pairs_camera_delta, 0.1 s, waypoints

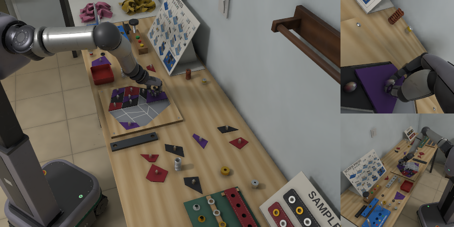R -68 -91 1532, 4 72 69, 95 -24 19, 2, tips 13 29 104, 14 49 106, 5 37 58, -8 35 51. Base. Camera 1002, -1 -73 -68

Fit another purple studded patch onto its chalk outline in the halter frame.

position x=+0 y=+3 z=+4 rotation rx=+0.0 ry=+0.0 rz=-0.1 grip=-2 thumb thumb_x=+1 thumb_y=+4 thumb_z=-1 index index_x=+1 index_y=-4 index_z=-1 middle middle_x=+0 middle_y=-1 middle_z=+0 ring ring_x=+0 ring_y=+0 ring_z=-1 | base forward=+0 left=+0 turn_left=+0.0
